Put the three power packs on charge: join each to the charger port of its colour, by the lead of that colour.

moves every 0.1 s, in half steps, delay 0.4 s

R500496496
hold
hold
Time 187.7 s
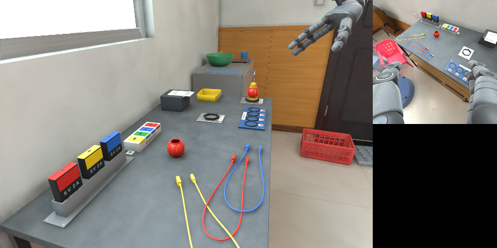C524 R603525449431567474476512596152t500408677i515590678m485590678e761499437

R500498498
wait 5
R500494496t500501500i500499500m500499500
R500486496t500509500i500491500m500491500
R500480496t500512500i500488500m500488500
R500486496t500511499i500489499m500489499
Rt500508499i500490499m500490499
Rt500506500i500489500m500489500
Rt500506500i500488500m500488500
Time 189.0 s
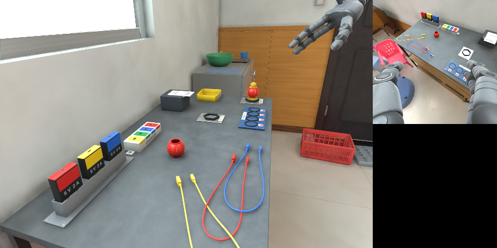C524 R603523449431567474476512596147t500414677i515584679m485584679e761498437

Rt500506500i500488500m500488500
Rt500507500i500488500m500488500
R500494496t500508500i500488500m500488500
R501494494t500509500i500488500m500488500
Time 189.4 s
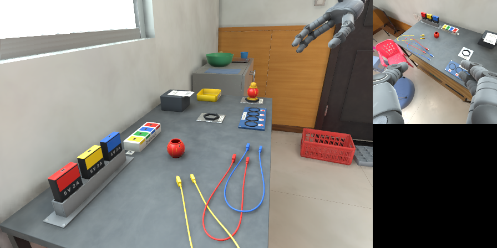C524 R603522448431567474476512596122t500425677i515569678m485569678e760498438

R499494494t500509500i500488497m500488497
Rt500509500i500488491m500488491
Rt500510500i500487485m500487485
Rt500510500i500488486m500488486
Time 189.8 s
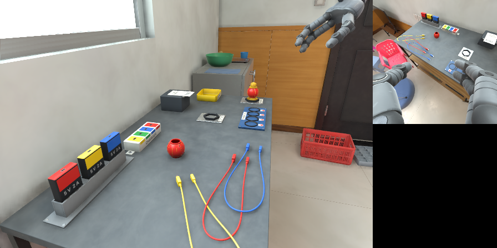C524 R603522448431567474476512596098t500434677i515554678m485554678e760498438

Rt500511494i500489491m500489491
R500498498t500512489i500490497m500490497
Rt500512485i500489499m500489499
R500498496t500512488i500489500m500489500e505498493
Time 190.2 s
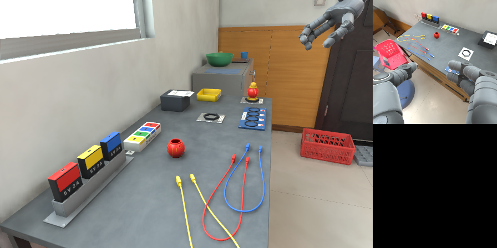C524 R603522448431567474476512596068t500446677i515537666m485537666e760498438

Rt500509493i500495500m500495500e505490491
Rt500507497i500496500m500496500e505488489
Rt500505499e507488489
Rt500505500e507484489
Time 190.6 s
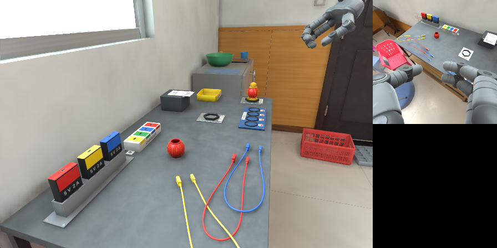C524 R603522448431567474476513596039t500463663i515524660m485524660e760498438

Rt500508500e507480489
Re507478489
Rt500506500e505480489
Rt500502499i500497499m500497499e505478489
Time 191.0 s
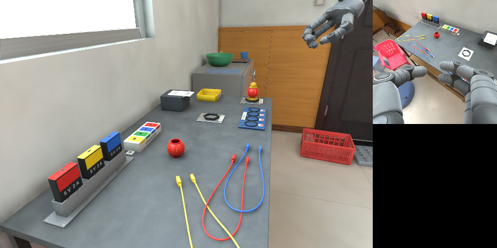C524 R603522448431567474476513596025t500472658i515519660m485519660e761494436

Rt500501500i500500499m500500499e505476489
Rt500501500i500501500m500501500e505476489
Ri500501500m500501500e505478489
R500496496e505480491
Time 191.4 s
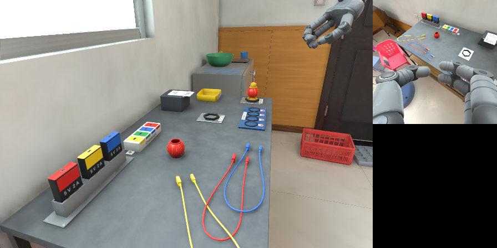C524 R603522448431567474475513596016t500479659i515518660m485518660e762489435

Re505484493
Re503490494
R500496498
Re502498496
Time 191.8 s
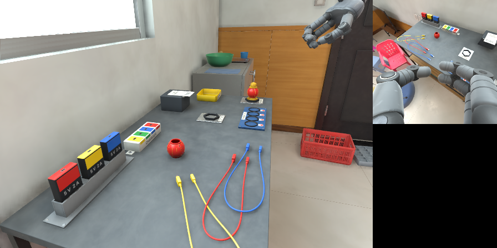C524 R603522448431567474476513596015t500480659i515518660m485518660e763482433

hold
hold
R500496496
hold
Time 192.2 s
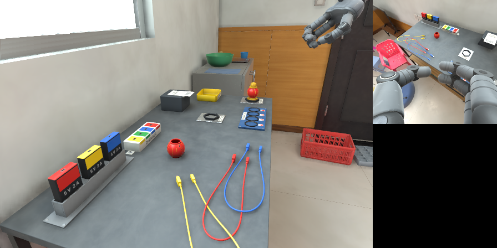C524 R603522448431567474476513596015t500480659i515518660m485518660e763479432

hold
B503497503
B509491512
B517483522
B525476530
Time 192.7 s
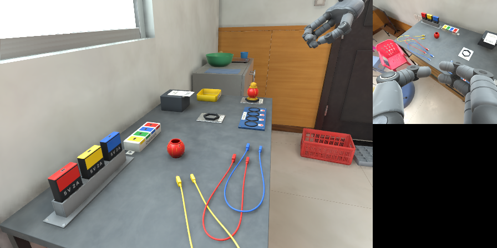C524 R603522448431567474476512596015t500480659i515518660m485518660e763479432

B532471537
B536467542
B537466544
B537466544
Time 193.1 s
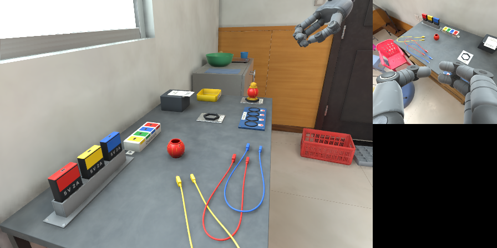C524 R594521452432567471471512595015t500480659i515518660m485518660e756479441

B534469540
B529473535
B523478528
B515485519
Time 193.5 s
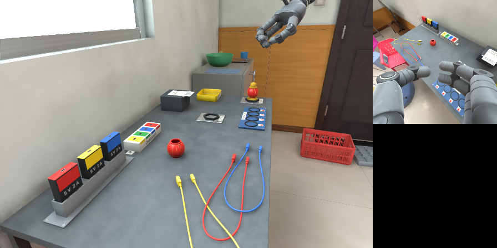C524 R565522464437567462459513590015t500480659i515518660m485518660e730479472

B507494509
hold
hold
hold
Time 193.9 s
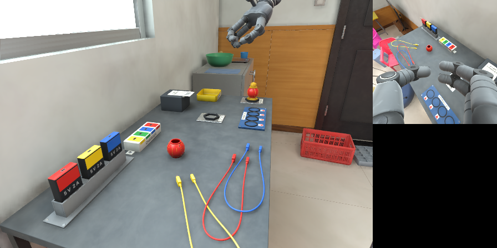C524 R543522470441567456450513586015t500480659i515518660m485518660e704479496

hold
hold
hold
hold
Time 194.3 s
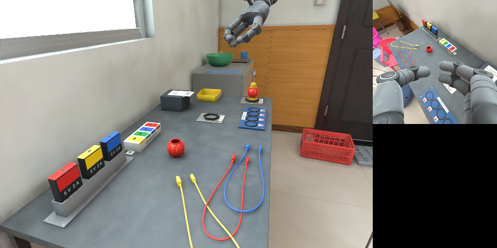C524 R542521469441567456450512585015t500480659i515518660m485518660e700479499

hold
hold
R496502483506496503500
R488508468511490505500
